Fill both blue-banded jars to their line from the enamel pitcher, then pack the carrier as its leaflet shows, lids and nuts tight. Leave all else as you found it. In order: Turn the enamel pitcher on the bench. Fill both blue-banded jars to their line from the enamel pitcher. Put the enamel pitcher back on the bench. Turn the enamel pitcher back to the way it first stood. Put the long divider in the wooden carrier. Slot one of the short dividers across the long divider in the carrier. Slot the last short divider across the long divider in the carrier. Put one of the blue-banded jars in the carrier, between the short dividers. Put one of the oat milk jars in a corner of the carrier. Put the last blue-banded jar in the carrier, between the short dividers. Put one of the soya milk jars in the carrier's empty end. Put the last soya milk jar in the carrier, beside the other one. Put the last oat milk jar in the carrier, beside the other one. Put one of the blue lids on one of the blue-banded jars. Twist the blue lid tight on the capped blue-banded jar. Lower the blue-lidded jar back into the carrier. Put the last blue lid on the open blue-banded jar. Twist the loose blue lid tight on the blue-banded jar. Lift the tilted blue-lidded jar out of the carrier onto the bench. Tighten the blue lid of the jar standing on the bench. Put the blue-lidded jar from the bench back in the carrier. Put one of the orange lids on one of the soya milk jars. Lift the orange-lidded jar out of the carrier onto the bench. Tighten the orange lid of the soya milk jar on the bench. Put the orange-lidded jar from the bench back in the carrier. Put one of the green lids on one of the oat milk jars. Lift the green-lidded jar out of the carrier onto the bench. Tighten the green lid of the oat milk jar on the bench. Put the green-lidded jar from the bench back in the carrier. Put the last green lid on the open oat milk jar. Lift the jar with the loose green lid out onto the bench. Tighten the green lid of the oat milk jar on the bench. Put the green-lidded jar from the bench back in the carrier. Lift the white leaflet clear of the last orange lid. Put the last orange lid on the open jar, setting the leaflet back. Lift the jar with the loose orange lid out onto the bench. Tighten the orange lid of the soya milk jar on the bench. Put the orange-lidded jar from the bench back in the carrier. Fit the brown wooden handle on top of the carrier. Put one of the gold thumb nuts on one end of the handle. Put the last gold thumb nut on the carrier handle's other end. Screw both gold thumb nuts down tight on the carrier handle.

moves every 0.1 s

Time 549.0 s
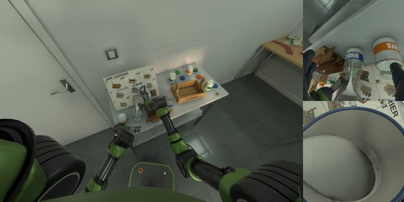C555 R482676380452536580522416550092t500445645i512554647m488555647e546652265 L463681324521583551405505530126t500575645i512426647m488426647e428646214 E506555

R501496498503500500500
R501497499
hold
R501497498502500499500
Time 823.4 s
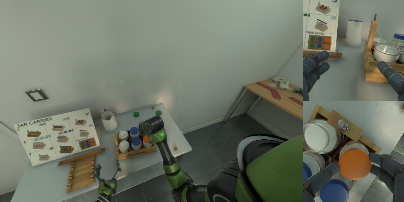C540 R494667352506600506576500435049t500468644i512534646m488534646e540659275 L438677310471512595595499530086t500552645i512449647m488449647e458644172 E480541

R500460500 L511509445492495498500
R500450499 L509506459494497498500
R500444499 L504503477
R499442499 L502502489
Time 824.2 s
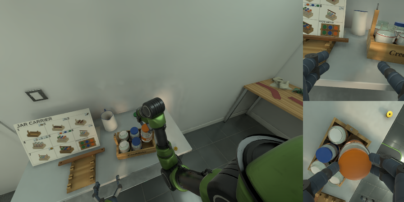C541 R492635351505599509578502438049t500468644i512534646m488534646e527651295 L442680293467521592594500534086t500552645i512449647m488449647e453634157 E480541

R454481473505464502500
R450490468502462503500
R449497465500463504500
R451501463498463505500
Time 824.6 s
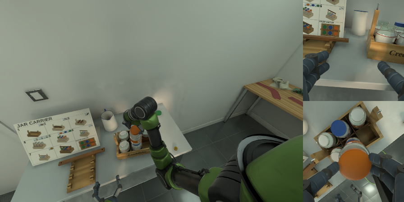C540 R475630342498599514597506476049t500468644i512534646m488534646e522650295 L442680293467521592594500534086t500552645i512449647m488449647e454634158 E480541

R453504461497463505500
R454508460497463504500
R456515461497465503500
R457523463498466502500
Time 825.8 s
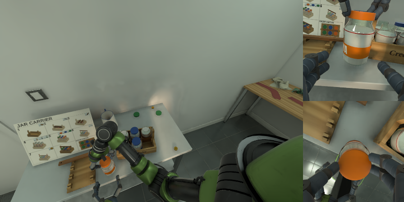C540 R436662312493600505561501579048t500468644i512534646m488534646e513651283 L442680293467521592594500534086t500552645i512449647m488449647e454634158 E480541

R498525497
R501517499
hold
R502503499
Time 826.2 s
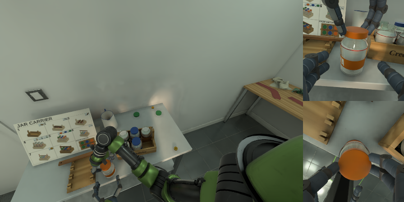C540 R435669311493600505559500581048t500468644i512534646m488534646e515652282 L442680293467521592594500534086t500552645i512449647m488449647e454634158 E480541

hold
hold
hold
hold
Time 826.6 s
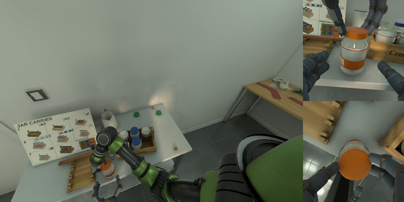C540 R435669311493600505559500581048t500468644i512534646m488534646e515652282 L442680293467521592594500534086t500552645i512449647m488449647e454634158 E480541

L502499500
hold
hold
hold
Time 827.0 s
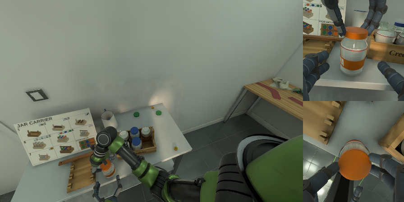C540 R435669311493600505559500581048t500468644i512534646m488534646e515652282 L442680293467521592594500534086t500552645i512449647m488449647e453634158 E480541

L499501508
L496503516
L493505524
L491506527
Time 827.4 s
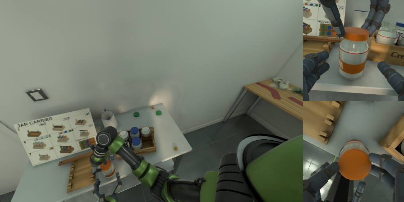C540 R435669311493600505559500581048t500468644i512534646m488534646e515652282 L440681298467520592594500534086t500552645i512449647m488449647e455637162 E480541

L491505527
L491505525
L493505522
L494504519t500496500i500504500m500503500
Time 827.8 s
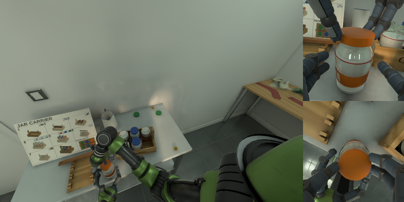C540 R435669311493600505559500581048t500468644i512534646m488534646e515652282 L437683307467520592594500534086t500552645i512449647m488449647e458643170 E480541

L497502513t500488500i500512500m500511500
Lt500488500i500512500
L500500501t500488500i500512500m500511500
Rt500533488 Lt500492500i500499500
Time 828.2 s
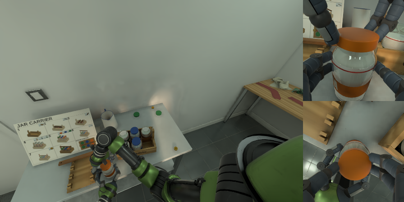C540 R435669311493600505559500581048t500468644i512534646m488534646e515652282 L436684310467520592594500534067t500542646i512458647m488458647e458645173 E480541

Lt500487498i500510499m500509499
Lt500474494i500521497m500519497
Lt500463488i500530493m500529493
Li500529494m500528494
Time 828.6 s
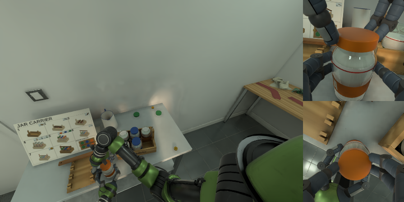C541 R435669311493600505559500581048t500468644i512533646m488533646e515652282 L436684310467520592594500534064t500540645i512459646m488459647e458646173 E480541

Lt500463488i500531493m500530493
R501500500500501500500
R501500500500512500500
R501500500500524500500
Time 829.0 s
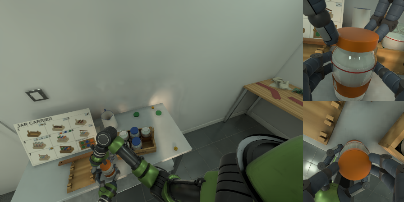C540 R435669311493600505562500579048t500468644i512533646m488533646e515652282 L436684310467520592594500534063t500539645i512459646m488459647e458646173 E480541

R501500500500534500500
R501500500500537500500
R501500500500538501500
R501500500501538501500
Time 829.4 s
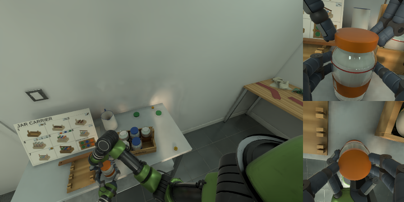C540 R435670311496600507588500548048t500468644i512533646m488533646e519654278 L436684310467520592594500534063t500539645i512459646m488459647e458646173 E480541

R501500500501538501500
R501500500501538500500
R501500500500538500500
R501500499500536500500
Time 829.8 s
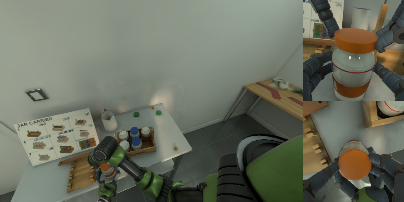C540 R435670311500600509600500505048t500468644i512533646m488533646e521655275 L436684310467520592594500534063t500539645i512459646m488459647e458646173 E480541

R501499500500526501500
hold
hold
hold
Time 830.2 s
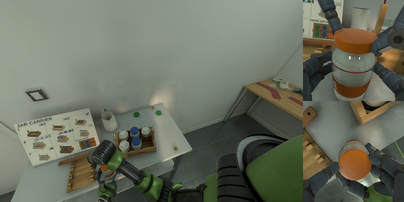C540 R435670312501600508599500483048t500468644i512533646m488534646e521656273 L436684310468520592594500533063t500539645i512459646m488459647e458646174 E480541

hold
R501501499t500517496i500485497m500485497
Rt500499500i500499500m500499500
Rt500499500i500501500m500501500
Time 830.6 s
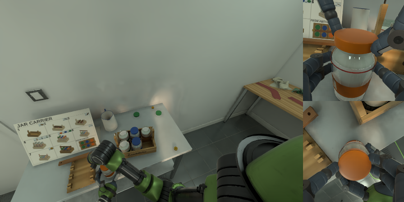C540 R435670312501600509599500484050t500467645i512534646m488534646e521656273 L436684310468521592594500533063t500539645i512459646m488459647e458646174 E480541

Rt500498500i500503500m500503500
R501500500t500498500i500504500m500503500
Rt500497500i500504500m500504500
Ri500502500m500502500
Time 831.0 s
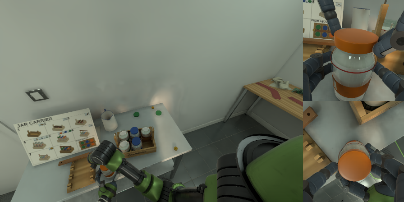C540 R435670312501600508599501483057t500464645i512537646m488538646e521656273 L436684310467521592594500534063t500539645i512459646m488459647e458645173 E480541

Rt500497500i500501500
hold
hold
R501499499500491500500t500499501
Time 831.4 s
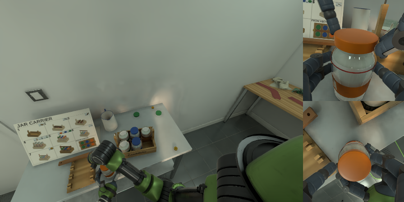C540 R435670312501600508598501483060t500461645i512538646m488538646e521656273 L436684310467521592594500534063t500539645i512459646m488459647e458645173 E480541

R501499498500475500500t500499501i500501500
R501499498500461500500
R502499499500453500500
R501499499500460500500t500509500i500491500m500492500
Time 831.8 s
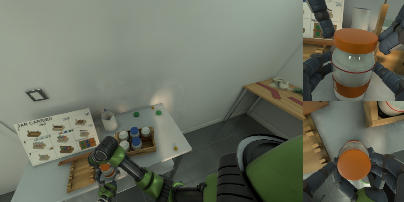C540 R435670311498600509598500520061t500460645i512539646m488538646e521655275 L436684310467521592594500534063t500539645i512459646m488459647e458645173 E480541

R501499499500475500500t500512500i500488500m500488500
R501500499t500512500i500488500m500488500
Rt500506499i500497500m500496500
Rt500520494i500487497m500487497
